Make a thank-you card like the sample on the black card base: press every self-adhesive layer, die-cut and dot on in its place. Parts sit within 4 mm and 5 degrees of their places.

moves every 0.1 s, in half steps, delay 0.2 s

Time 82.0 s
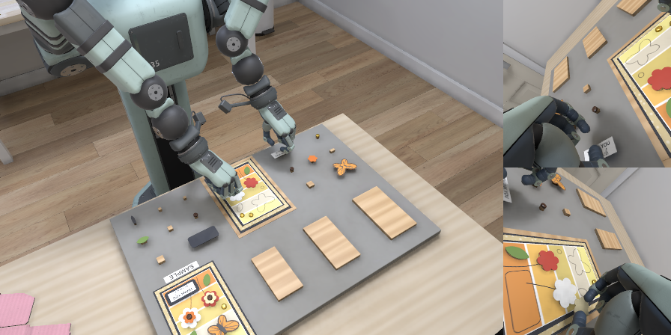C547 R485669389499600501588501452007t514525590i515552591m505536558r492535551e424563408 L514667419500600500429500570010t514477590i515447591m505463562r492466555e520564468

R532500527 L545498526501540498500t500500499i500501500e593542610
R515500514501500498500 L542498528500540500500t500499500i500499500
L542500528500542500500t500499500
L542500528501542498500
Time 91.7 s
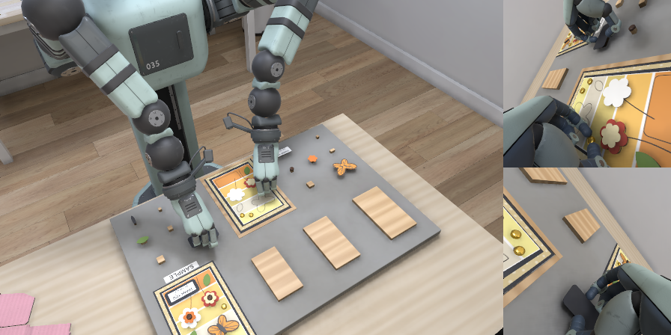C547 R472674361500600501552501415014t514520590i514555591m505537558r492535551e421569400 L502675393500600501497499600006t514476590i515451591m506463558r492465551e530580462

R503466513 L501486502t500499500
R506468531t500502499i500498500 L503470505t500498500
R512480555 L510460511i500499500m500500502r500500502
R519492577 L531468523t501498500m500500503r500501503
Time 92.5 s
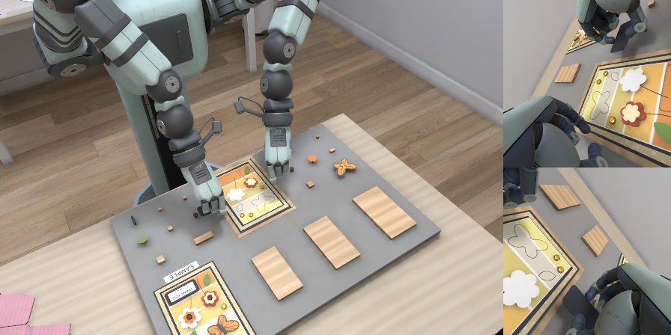C547 R478669381500600501552501414012t514521590i514555592m505537558r492535551e427562412 L513668400500600501497499600010t514476591i515444592m505464562r492466554e536576475

R519504584e526508519 L582504557
R514504564e517514498 L560504545501502498500
R508502541e509514488 L540502529
R501500519 L517500513
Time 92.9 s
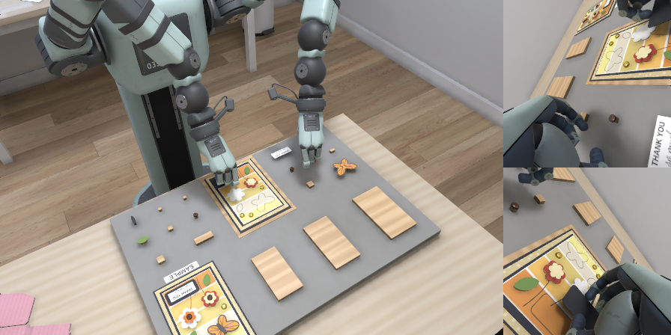C547 R482670399499600500552501415012t514521590i514555592m505537558r492535551e433563418 L530669412500600501498499600016t514480591i514441592m505464562r492466555e545580492

hold
L498498501
hold
R498500501 L498500501
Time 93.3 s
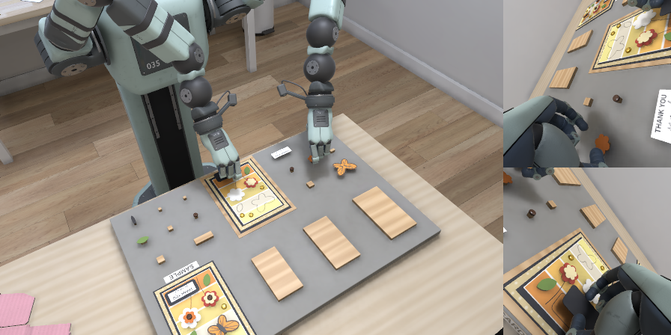C547 R482670401499600501552501415012t514521590i514555592m505537558r492535551e433564417 L533669414500600501498499600016t514480591i514441592m505464562r492466555e546581494

R498510501501500498500 L498508499
R498520501 L498516499
R498524501 L498520499
R498520501 L498518501t500498500i500502500
R498514501e506514487 L498512501t501495500i501505500
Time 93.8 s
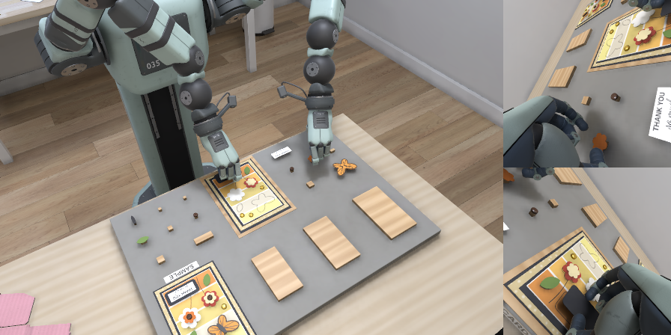C547 R482673401499600501552501415012t514521590i514555592m505537558r492535551e435566416 L533672414500600501498499600016t514480591i514441592m505464562r492466555e546582493

R496506501e501514482 L498506501i501505500
R496504499e497512481 Li501505500
Re498512483 Lt500503500i501505500
R498506501 Lt500502499i500501499
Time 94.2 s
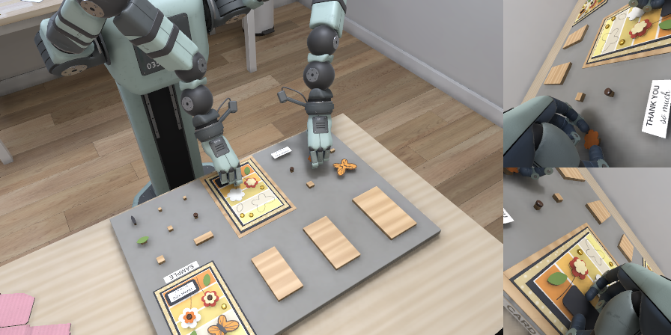C547 R482675401500600501552501415012t514521590i514555592m505537558r492535551e436569414 L533674414500600501498499600010t514477591i515445592m505464562r492466555e547583492

Rt500501500 Lt500500499i500502499m500500499r500500499
Rt500501500i500499500 Lm500500498r500500498
Rt500499500i500501500 Lt500498499i500502499m500500497r500500497
Lt500498500i500503499m500500497
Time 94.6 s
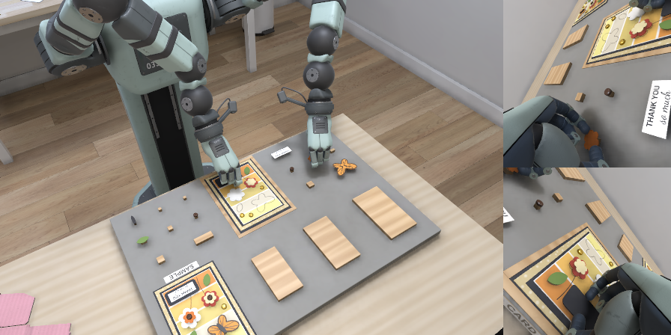C547 R482676401500600501552501415012t514521590i514555591m505537558r492535551e436569413 L533674414500600501498499600010t514477590i515447592m506463561r492466554e547583492

Rt500498500i500501500 Lr500499498
Rt500498501i500502501 Lm500500498
Rt499496501i499504501 Lr500499499
Rt499492501i499510501m500500501r500500501
Rt498491501i498512501m500500503r500499503 Lt500499499
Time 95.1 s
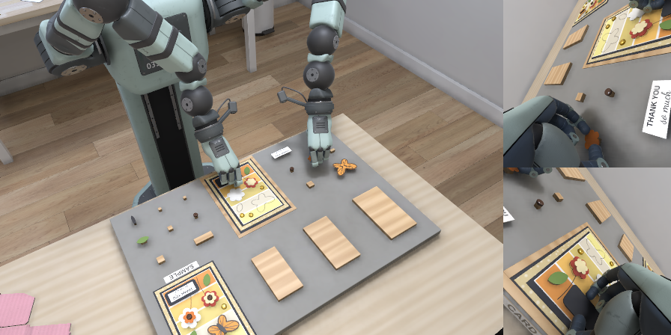C547 R483676401500600501552501415015t514519590i515556590m505537558r492535551e436569413 L533674414500600501498499600009t514476590i515448591m506463558r492465552e547583492

Rt499492501i498511501m500500504
R496504501i499509501r500499503
Rt502497500i499506501m500500502
Rr500500501
